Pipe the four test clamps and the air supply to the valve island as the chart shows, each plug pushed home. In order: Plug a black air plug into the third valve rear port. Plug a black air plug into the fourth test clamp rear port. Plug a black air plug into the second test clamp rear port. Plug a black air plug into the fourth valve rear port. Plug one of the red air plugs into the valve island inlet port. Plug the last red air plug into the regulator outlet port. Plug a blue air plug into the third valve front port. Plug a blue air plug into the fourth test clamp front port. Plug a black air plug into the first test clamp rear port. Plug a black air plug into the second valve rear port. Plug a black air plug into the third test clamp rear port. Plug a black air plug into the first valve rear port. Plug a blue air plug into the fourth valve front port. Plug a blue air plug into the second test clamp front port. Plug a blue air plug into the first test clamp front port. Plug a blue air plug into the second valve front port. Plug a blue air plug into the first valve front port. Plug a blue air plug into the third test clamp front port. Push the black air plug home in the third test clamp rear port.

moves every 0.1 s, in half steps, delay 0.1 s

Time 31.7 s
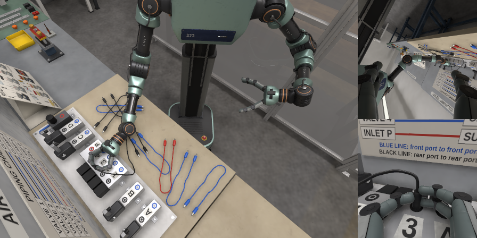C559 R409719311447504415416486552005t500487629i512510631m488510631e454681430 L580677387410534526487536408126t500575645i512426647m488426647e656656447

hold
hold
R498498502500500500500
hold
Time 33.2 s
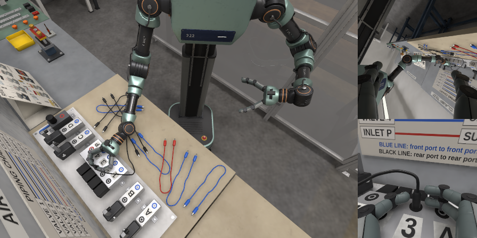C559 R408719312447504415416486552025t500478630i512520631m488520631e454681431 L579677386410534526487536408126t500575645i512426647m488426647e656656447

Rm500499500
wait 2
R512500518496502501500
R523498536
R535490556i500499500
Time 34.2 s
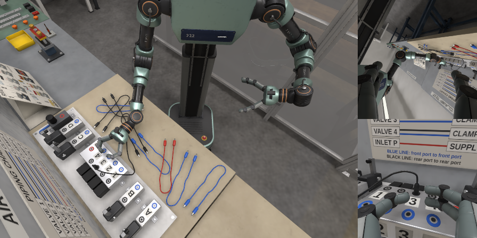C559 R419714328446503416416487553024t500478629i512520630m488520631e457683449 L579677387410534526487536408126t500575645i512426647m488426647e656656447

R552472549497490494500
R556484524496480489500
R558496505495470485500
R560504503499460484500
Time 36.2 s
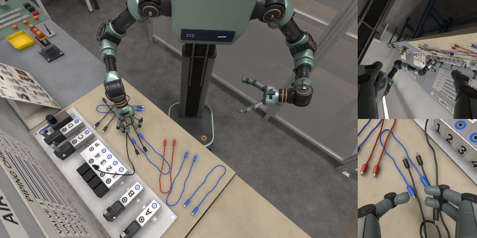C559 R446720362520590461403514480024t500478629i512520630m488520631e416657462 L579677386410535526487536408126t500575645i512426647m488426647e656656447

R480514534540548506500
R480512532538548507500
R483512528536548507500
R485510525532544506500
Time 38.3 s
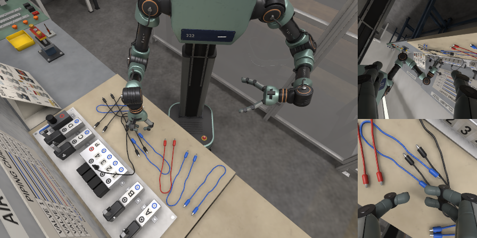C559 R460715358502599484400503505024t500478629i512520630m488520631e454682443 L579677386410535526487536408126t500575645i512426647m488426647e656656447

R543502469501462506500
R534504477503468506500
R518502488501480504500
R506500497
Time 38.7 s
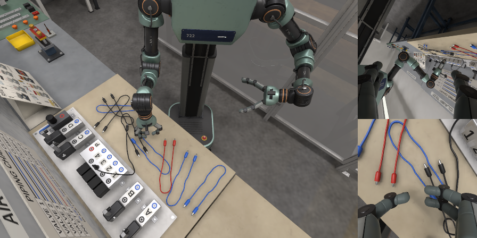C559 R470715351502599485403499477024t500478629i512520630m488520631e469684435 L580677386410534526487536408126t500575645i512426647m488426647e656656447

hold
hold
hold
hold
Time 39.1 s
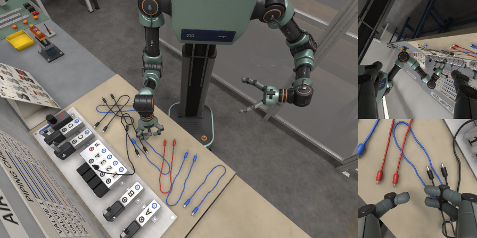C559 R471715350502599484403498474024t500478629i512520630m488520631e471684434 L579677387410534526487536408126t500575645i512426647m488426647e656656447

R496500501
hold
hold
hold
B499497495
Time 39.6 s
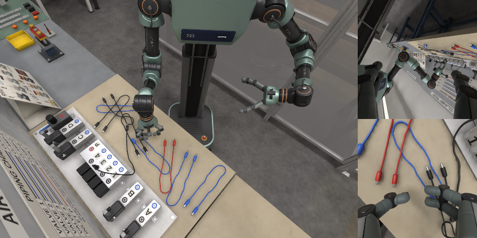C559 R470715350502599484403498474024t500478629i512520630m488520631e470684434 L580677386410534526487536408126t500575645i512426647m488426647e656656447

B495488481
B489477463
B485469450
B484467447
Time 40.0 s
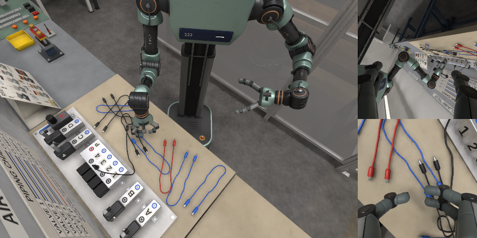C559 R461715356500599485402497479024t500478629i512520630m488520631e464684440 L572678386411534531482537409126t500575645i512426647m488426647e651656443

B486470452
B490480468
hold
hold
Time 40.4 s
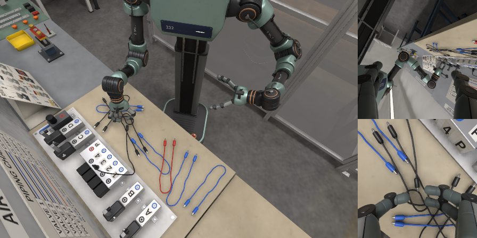C559 R433716375500599484400499493024t500478629i512520630m488520631e450684457 L546677390417535542470536412126t500575645i512426647m488426647e635656434

hold
hold
hold
hold
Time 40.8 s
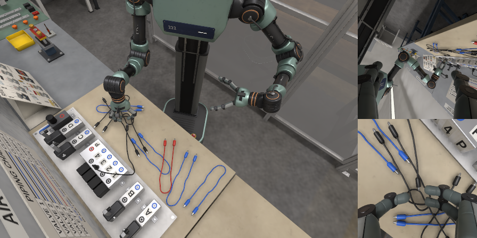C559 R435715373499599485400497493024t500478629i512520630m488520631e450684456 L550677388416534543470536412126t500575645i512426647m488426647e635656434

hold
hold
hold
hold
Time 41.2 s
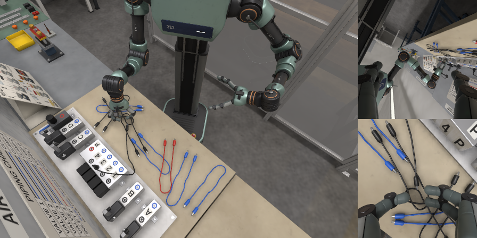C559 R434715374499599484400498493024t500478629i512520630m488520631e450684457 L548677389416535543470536412126t500575645i512426647m488426647e635656434

R499516496509500504500
R498534492520498510500
R500546488525498513500
R502548487523498512500
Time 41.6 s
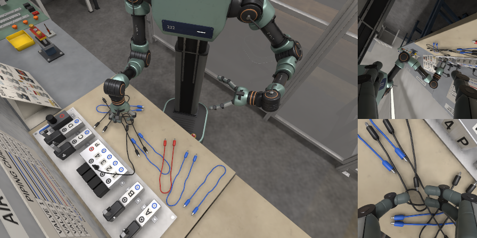C559 R434719373496600491400495492024t500478629i512520630m488520631e453684453 L548677389416535543470536412126t500575645i512426647m488426647e635656434

R501550494518498509500
R500550498514498508500
R500544500
R500534500
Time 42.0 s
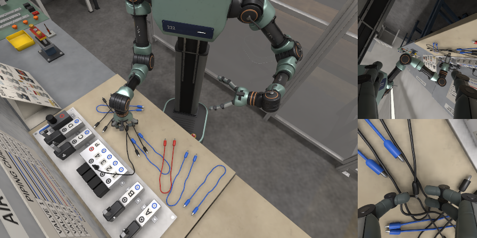C559 R434730371488599506401489490024t500478629i512520630m488520631e458682445 L549677389416534543470536412126t500575645i512426647m488426647e635656434

R498518502
hold
R498500502
hold
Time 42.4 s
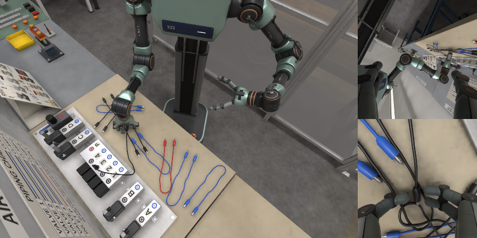C559 R434735371488599506401489489024t500478629i512520630m488520631e458682445 L548677389416534543470536412126t500575645i512426647m488426647e635656434

hold
R498502502500498500500
R498506502
R498504502500498500500
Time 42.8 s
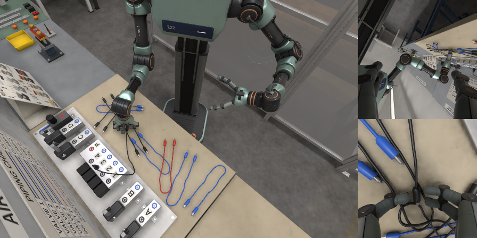C559 R434735371488599506401489489024t500478629i512520630m488520631e458682446 L548677389416534543470536412126t500575645i512426647m488426647e635656434

hold
hold
hold
R499500504
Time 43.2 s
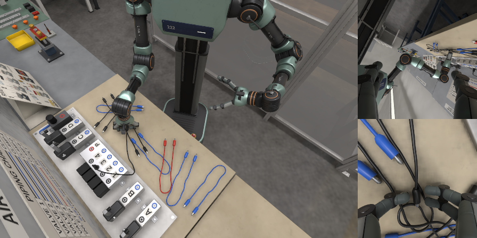C559 R434736371488599506401488488024t500478629i512520630m488520631e458682446 L548677389416534543470536412126t500575645i512426647m488426647e635656434

R499504504
R498506502
R498506502
R498504500
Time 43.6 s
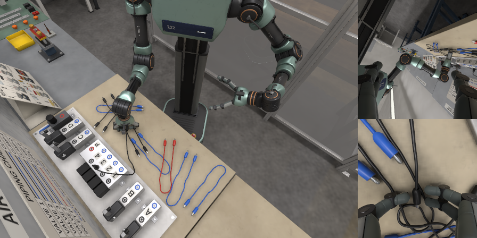C559 R434737372488599506401489488024t500478629i512520630m488520631e458682446 L548677389416534543470536412126t500575645i512426647m488426647e635656434

R500506500
R500506502t500501500
R498498502
Rt500500501
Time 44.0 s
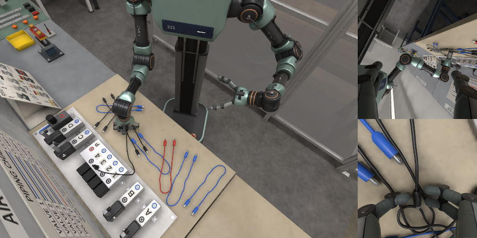C559 R434737371488599506401489488023t500479629i512520630m488520631e458682446 L549677389416534543470536412126t500575645i512426647m488426647e635656434

hold
hold
hold
hold
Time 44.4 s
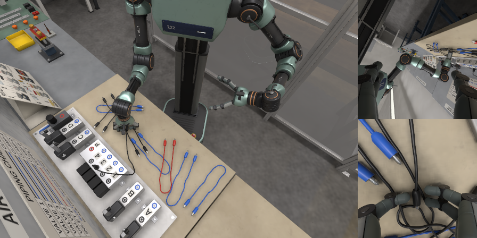C559 R434737371488599506401489488024t500479630i512520630m488520631e458682446 L548677389416534543470536412126t500575645i512426647m488426647e635656434

R500504500
R502506498t500504500i500496500m500496500
Rt500505500i500495500m500495500
Ri500495500m500495500
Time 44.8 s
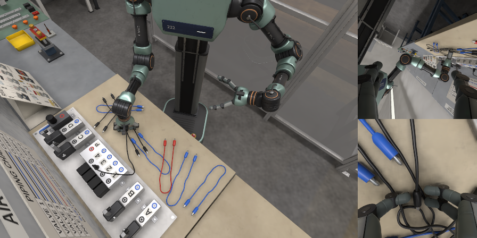C559 R434738371488599506401489488020t500481629i512518630m488518631e458682446 L549677389416534543470536412126t500575645i512426647m488426647e635656434

Rt500504500i500495500m500495500
Ri500495500m500495500
Rt500503500i500495500m500495500
Rt500499500i500495500m500501500
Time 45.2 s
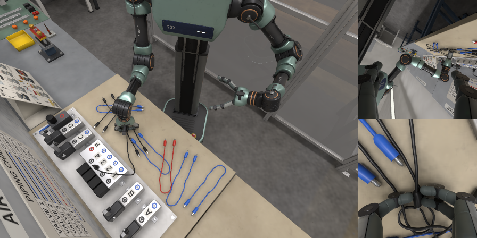C559 R435738371488599506401489488011t500484629i512512631m488513631e458682445 L549677389416534543470536412126t500575645i512426647m488426647e635656434

Ri500495500m500501500
R498504502500500500500i500495500
Ri500494500
Rt500505498i500497498m500497498
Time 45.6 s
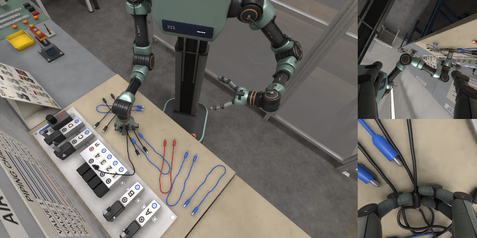C559 R434738371488599505401489488011t500483629i512509631m488513631e458682445 L548677389416534543470536412126t500575645i512426647m488426647e635656434

Rt500512494i500491494m500491495
Rt500518489i500487491m500485492
Rt500518489i500485490m500485492
hold
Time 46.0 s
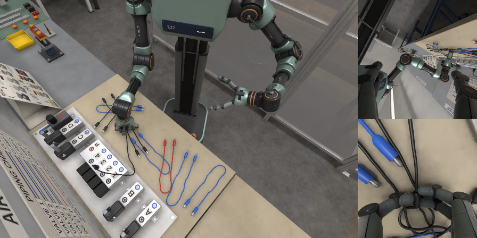C559 R434738371488599505401489488006t500486628i512509630m488511629e458682445 L548677389416534543470536412126t500575645i512426647m488426647e635656434

Ri500484490
Rt500517489
Rm500485492
hold
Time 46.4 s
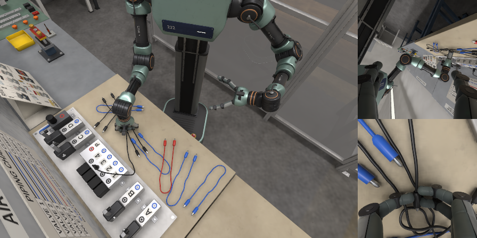C559 R434738371488599505401489488006t500487628i512509630m488511630e458682445 L548677389416534543470536412126t500575645i512426647m488426647e635656434

R498500502
R496486501496500501500
R491468498488498500500
R482454491476496503500
